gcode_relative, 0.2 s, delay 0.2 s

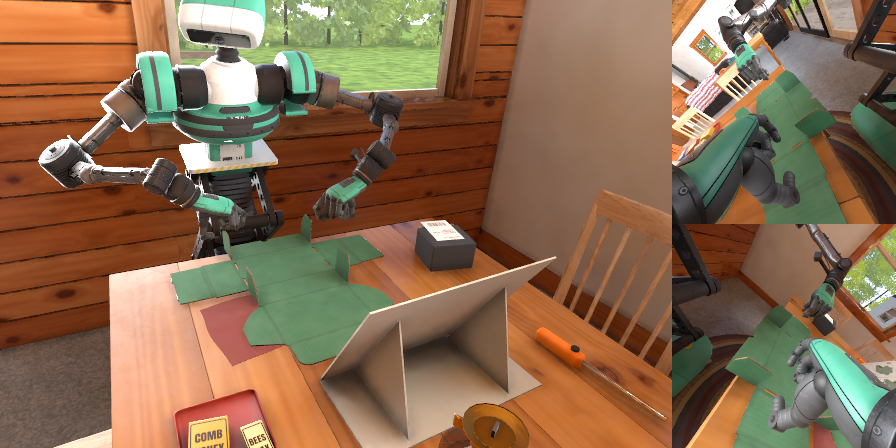R 415 -117 83, 1 16 -99, -3 99 15, 31, tips 16 15 107, 16 78 107, 6 44 75, -10 41 66, -22 39 59. L 427 176 75, 0 -12 -99, -3 99 -12, 31, tips 16 -15 107, 16 -79 108, 6 -44 74, -10 -40 66, -21 -39 60. Base. Camera 1428 -319 607, -80 40 -44, 43 90 4

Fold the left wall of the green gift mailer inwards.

T1 G91 G1 X22.8 Y-38.3 Z-17.0 A-0.9 B0.2 C0.0 S30.2
T2 G91 G1 X20.4 Y34.0 Z-18.9 A0.3 B0.0 C0.0 S30.5
